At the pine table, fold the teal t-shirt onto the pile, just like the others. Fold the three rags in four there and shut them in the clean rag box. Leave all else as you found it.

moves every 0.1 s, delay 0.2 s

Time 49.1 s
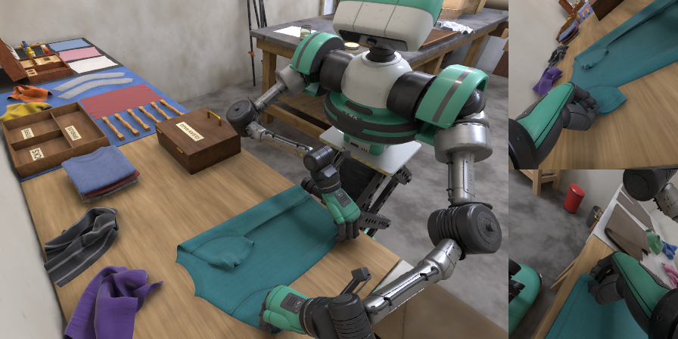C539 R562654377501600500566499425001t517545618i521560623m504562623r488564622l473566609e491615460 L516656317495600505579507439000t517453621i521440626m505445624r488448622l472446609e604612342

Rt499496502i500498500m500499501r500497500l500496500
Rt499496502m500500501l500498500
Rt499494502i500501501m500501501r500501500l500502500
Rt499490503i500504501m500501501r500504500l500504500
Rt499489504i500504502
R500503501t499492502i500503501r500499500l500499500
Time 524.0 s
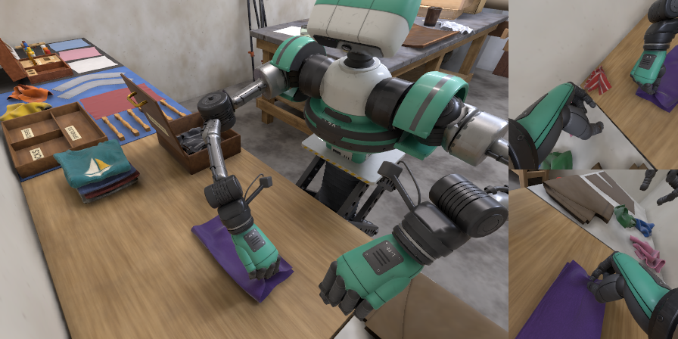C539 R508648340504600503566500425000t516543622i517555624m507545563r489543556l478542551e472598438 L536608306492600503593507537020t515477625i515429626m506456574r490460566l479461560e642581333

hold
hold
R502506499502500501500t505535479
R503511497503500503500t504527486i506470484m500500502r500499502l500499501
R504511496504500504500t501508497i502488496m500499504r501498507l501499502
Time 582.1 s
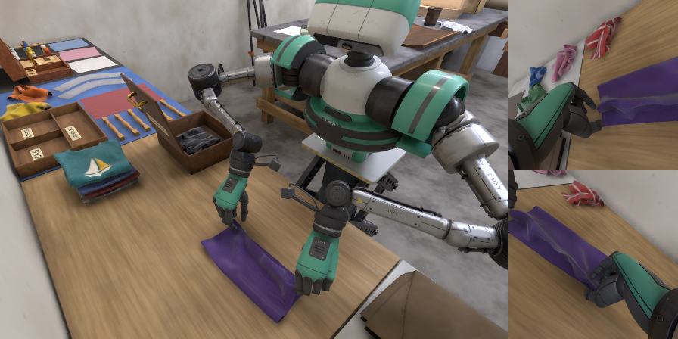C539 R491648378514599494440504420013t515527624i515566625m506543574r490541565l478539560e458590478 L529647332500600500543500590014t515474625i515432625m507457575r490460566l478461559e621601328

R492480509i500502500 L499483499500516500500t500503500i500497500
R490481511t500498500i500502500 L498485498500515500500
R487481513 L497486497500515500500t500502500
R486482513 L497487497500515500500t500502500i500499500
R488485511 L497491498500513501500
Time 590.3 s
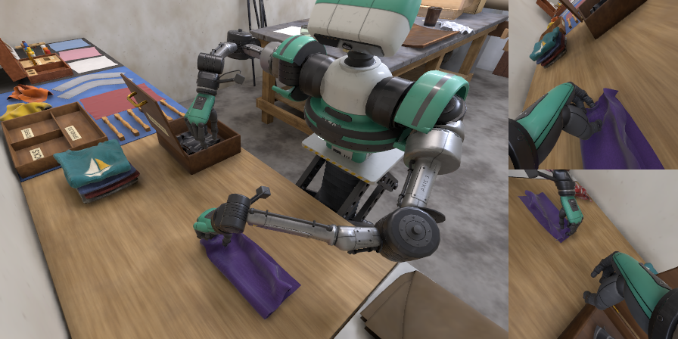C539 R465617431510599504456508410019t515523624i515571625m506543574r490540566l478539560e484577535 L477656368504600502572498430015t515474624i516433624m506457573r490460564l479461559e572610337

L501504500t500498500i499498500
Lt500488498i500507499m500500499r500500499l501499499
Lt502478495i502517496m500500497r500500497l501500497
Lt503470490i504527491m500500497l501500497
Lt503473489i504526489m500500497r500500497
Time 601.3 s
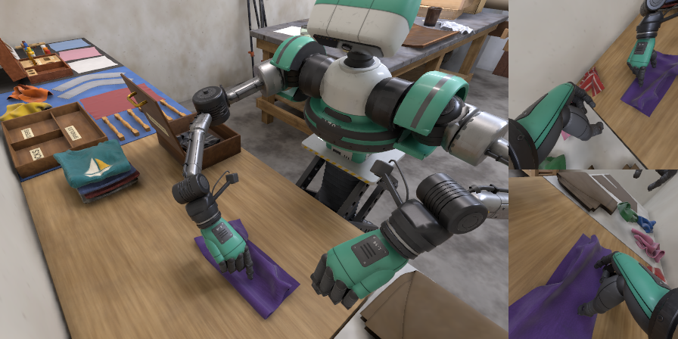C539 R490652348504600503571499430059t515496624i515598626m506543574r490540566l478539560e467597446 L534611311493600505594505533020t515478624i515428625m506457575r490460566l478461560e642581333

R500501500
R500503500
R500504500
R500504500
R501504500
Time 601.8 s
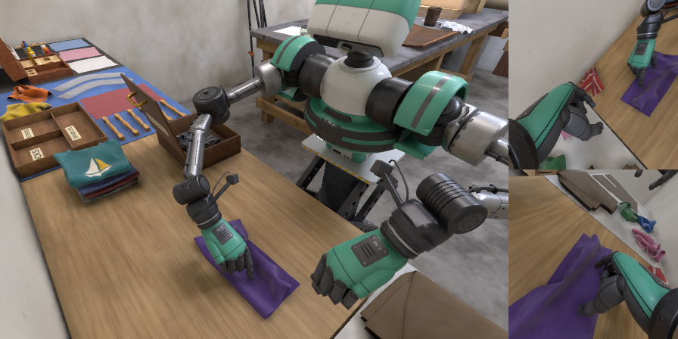C539 R490653348504600503571499430059t515496624i515598626m506543574r490540566l478539560e467597446 L534611311493600505594505533020t515478624i515428625m506457575r490460566l478461560e642581333

R501504501
R500505501
R500505501501499500500
hold
R500504501501500500500
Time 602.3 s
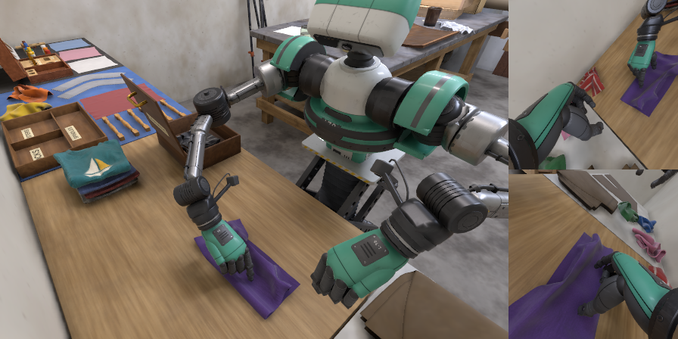C539 R490654348504600502571498430059t515496624i515598626m506543574r490540566l478539560e468598446 L534611311493600505594505533020t515478624i515428625m506457575r490460566l478461560e642581333

Rt501501500
Ri501499499
hold
hold
R500504501t501505501i501495501
Rt501510502i501489502m500500499l501500499
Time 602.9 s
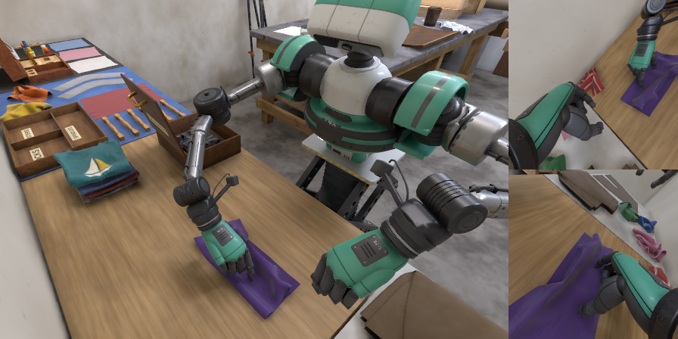C539 R490654348505600503572499430060t515496624i515598625m506543574r490540566l478539560e468598446 L534611311493600505594505533020t515478624i515428625m506457575r490460566l478461560e642581333

Rt501518502i501481502m500500497r500500497l501500497
Rt501521501i501479501
Rt501521500i501480500m500500497r500500497l501500497
Rt501525497i502477497m500500497r500500497l501500497
R499506501i501484496l500500498
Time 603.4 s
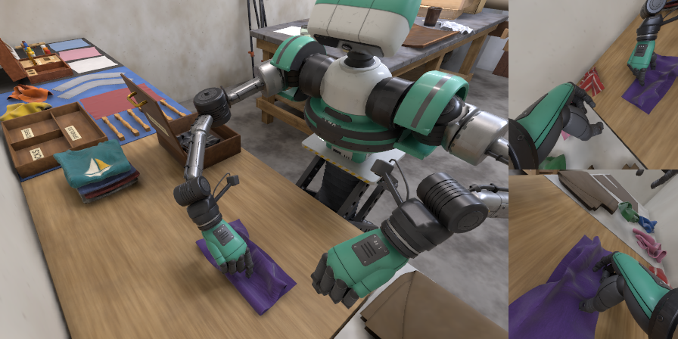C539 R491654348504600503572499430042t515506626i516584626m506543572r490540563l479539557e468598446 L534611311493600505594505533020t515478624i515428625m506457575r490460566l478461560e642581333

R500505501t500508498i500497499m501500500r500501500l500501500
Rt499490501i498516502m500500502r500500502l500500502
R500503500t499480501i498524502m500500505
Rt499479501i499523501r500500502l500500502
Rt499482500i499518500r500500502l500500502
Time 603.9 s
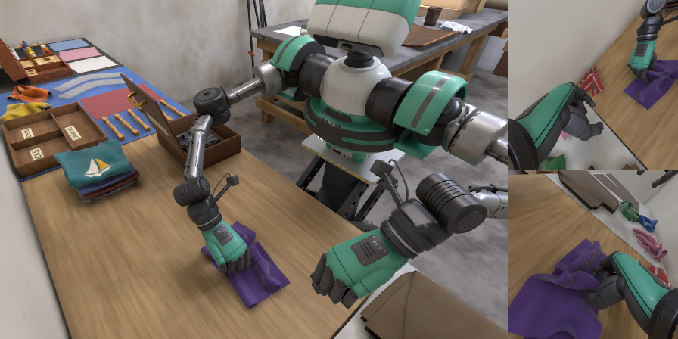C539 R490654349504600503572499430016t516524623i516568624m507543570r490540562l479540556e468598446 L534611311493600505594505533020t515478624i515428625m506457575r490460566l478461560e642581333

Rt500488499i500512499r500500502
Rt500492499i500508499r500500502l500500502
Rt500501500i500500499
R500504501t500509501i501491501
Rt501529499i502471500m500500498r500501498l501500498
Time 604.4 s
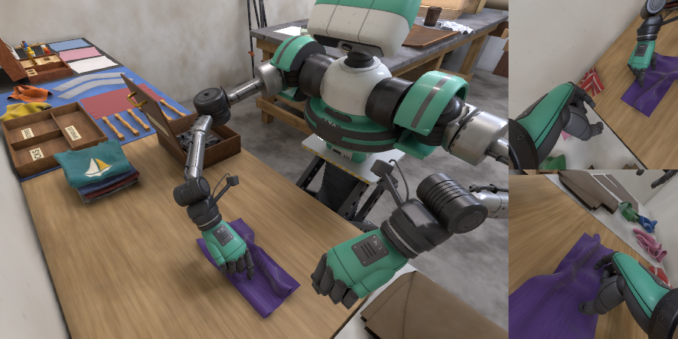C539 R490654348504600503572499430054t515500624i515594625m506543574r490540565l479539559e468598446 L534611311493600505594505533020t515478624i515428625m506457575r490460566l478461560e642581333

Rt503546492i504455493m500500497r500500497
Rt504548487i505454487m500500497r500500497l501500497
Rt503533487i504470487m500500497r500500497l501500497
R499501500t500513496i498489496m500500497r500500497
R500502500t499505500i495497500m500500497r500500497l500500498
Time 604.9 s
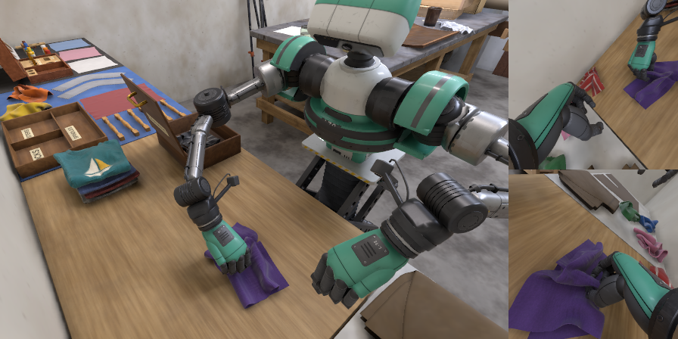C539 R490655349504600503572499430000t518539619i521554620m506543571r490540563l479539557e468598446 L534611311493600505594505533020t515478624i515428625m506457575r490460566l478461560e642581333

R499503500t501499502i499501502m500500497r500500497l500500498
R499504501t500498502i498502502m500500497l500500498
R499505501t500497502r500500498
Rt500492502i498508502m500500501r500500501l500500501
Rt500481503i498518503m500501504r500500502l501499502
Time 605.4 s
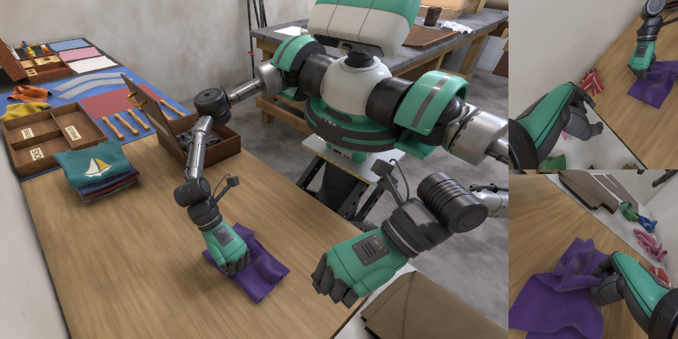C539 R491655349505600503572499430000t515539621i517555622m506544566r491540559l479539553e468598446 L534611311493600505594505533020t515478624i515428625m506457575r490460566l478461560e642581333

R499505501t500474503i499525503m500500504r500500505l500500505
R499505501t500474502i499525502l500500504
Rt499478501i499521501m500500502
R499505501t499484500i499516500m500500505r499500502l500500502
Rt499489500i499512500
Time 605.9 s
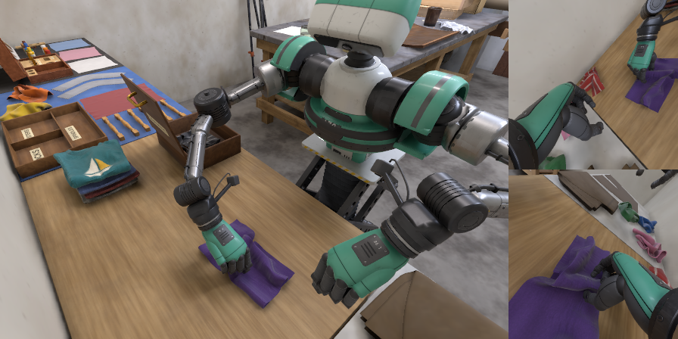C539 R491654348505600502572498430024t516519624i516574625m507544570r491540563l479539557e468598446 L534611311493600505594505533020t515478624i515428625m506457575r490460566l478461560e642581333

Rr500500502
R499504501t500501500i500502500
Rt501517500i501486500m500500498r500501500l500500499
Rt502533495i503470496m500500497r500500497l501500497
Rt504546488i505456489m500500497
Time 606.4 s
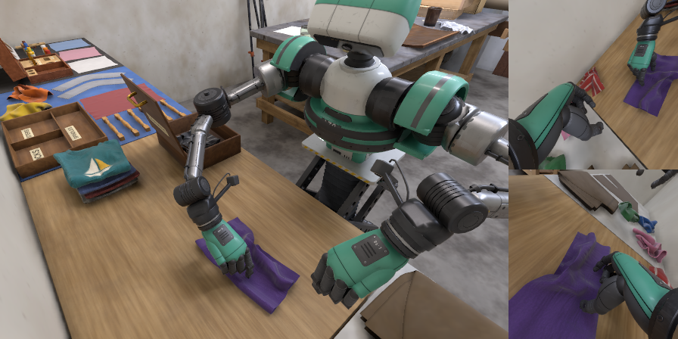C539 R490654349504600503572499430044t515507624i515588625m506544575r490540565l479539559e468598446 L534611311493600505594505533020t515478624i515428625m506457575r490460566l478461560e642581333

Rt503536488i504466488m500500497r500500497l501501497
Rt501515496i501487496m500500497r500500497
R500501500t500505500i500496500m500500497l500500498
R500503500t499500502i500500502m500500497r500500497l500500498
Rt499498502i499502502m500500497l500500498
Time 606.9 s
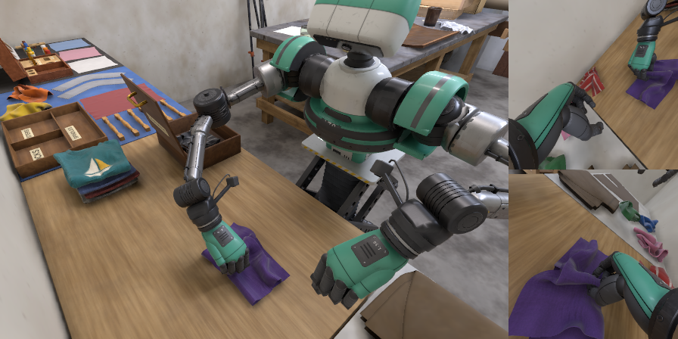C539 R490655349505600503572499430000t517541620i517556621m507544569r490540561l479540555e468598446 L534611311493600505594505533020t515478624i515428625m506457575r490460566l478461560e642581333

Rt499497502i499503502m500500497r500501497l500501498
Rt499497502m500500497
Rt499496502i499504502r500501500
Rt499491502i499508502m500500501r500500502l500500501
Rt499482503i499516503m500498504r500499503l500499504
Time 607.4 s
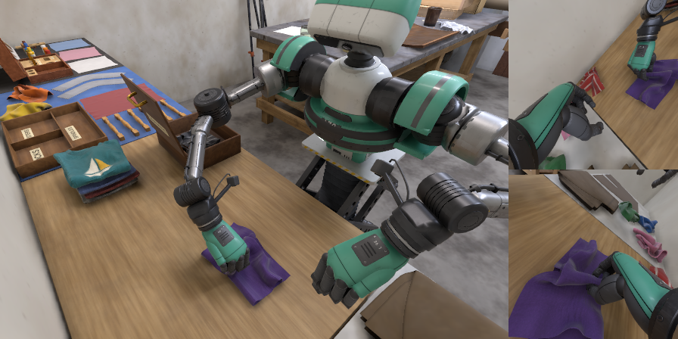C539 R491655348505600503572499430000t516540622i516557623m507544565r490541557l479541552e468598446 L534611311493600505594505533020t515478624i515428625m506457575r490460566l478461560e642581333

Rt499476502i499522502m499501506r500499507l500499507
R499505501t499477502i499521502m500500505
Rt499480501i499518501
R499505501t499485500i499514500m500500504
Rt499489500i499512500r500500501
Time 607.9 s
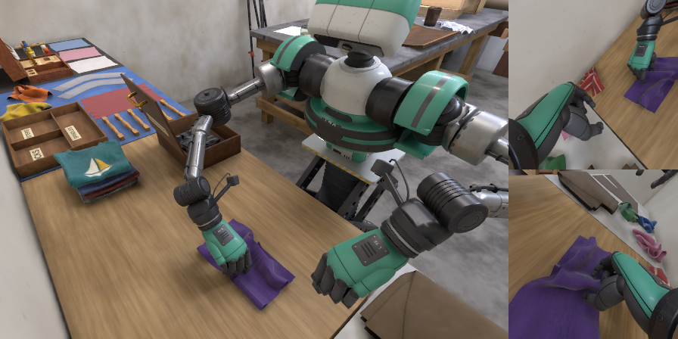C539 R491654348505600503572499430025t516519624i516574625m506544571r491540565l478539559e468598446 L534611311493600505594505533020t515478624i515428625m506457575r490460566l478461560e642581333

R499504501
Ri500505500
Rt500510500i501493500
Rt501527497i502476498m500500497r500501498l501500498
Rt503543490i504460491r500500497
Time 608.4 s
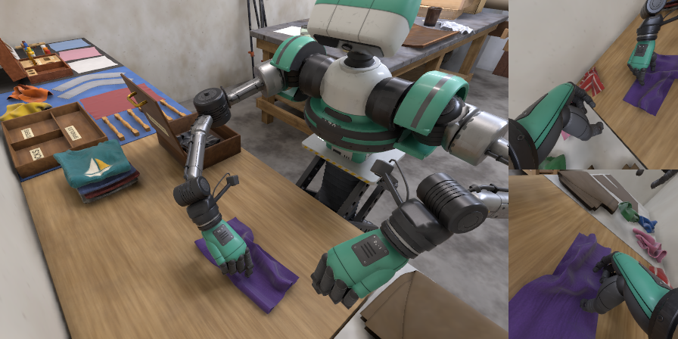C539 R490654348505600503572499430042t515508624i515586625m506544574r491540566l478540559e468598446 L534611311493600505594505533020t515478624i515428625m506457575r490460566l478461560e642581333

Rt504543485i505460486m500500497l501500497
R500503500t503526489i504476489m500500498r500500498
Rt501510496i501491496m500500499r499500499l500500499
Rt499491503i499508503m500500502r499500502l500500502
Rt499478505i499520505r500500502
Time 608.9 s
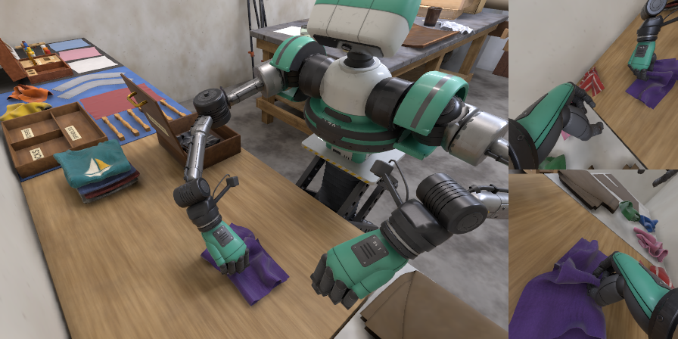C539 R490655349504600503572499430000t516540619i517555620m506544570r491540563l479540556e468598446 L534611311493600505594505533020t515478624i515428625m506457575r490460566l478461560e642581333

Rt498475505i498523505m500500502r500500502l500500502
Rt499476503i499522503m500500502r500500502l500500502
Rt499482501i499517501
Ri499513500
Rm500500501
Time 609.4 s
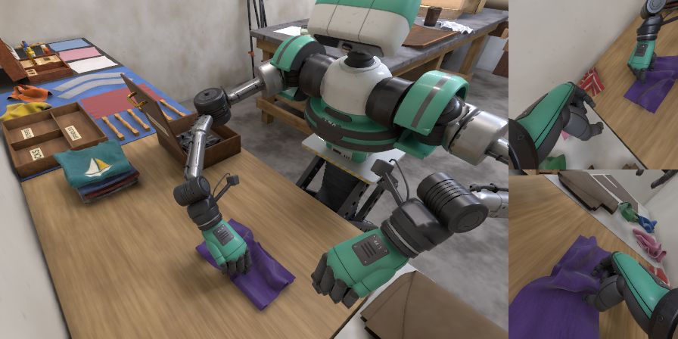C539 R490654349505600503571499430029t515516624i515576625m506544573r490540565l479540559e468598446 L534611311493600505594505533020t515478624i515428625m506457575r490460566l478461560e642581333

Rt500502500i500504500
R499504501t501517498i501487499m500500499r500501499l500500499
Rt502533494i503470495m500500497r500500497l500500497
Rt504546485i505456486
Rt504536486i505465486m500500497r500500497l501500497
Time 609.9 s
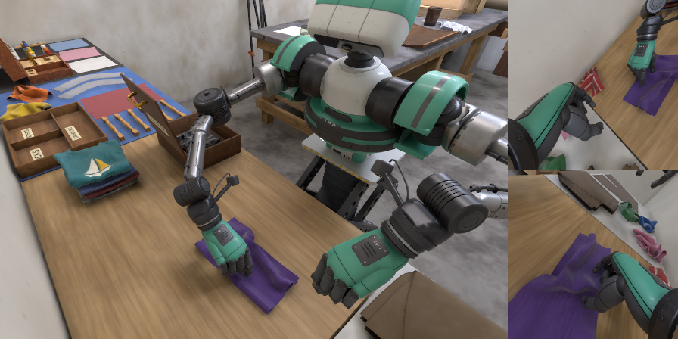C539 R490654348504600503572499430027t515519624i515578625m506544574r490540565l478540559e468598446 L534611311493600505594505533020t515478624i515428625m506457575r490460566l478461560e642581333

R500501500t501516495i500486495m500500497r500500497
R500501500t500508499i497493499m500500497r500500497l501501498
R500503500t501502501i499498501m500500497r500500497l500501498
Rt501499501i499500501m500500497l500500498
Rt501499501i499502501m500500497r500501497l500500498
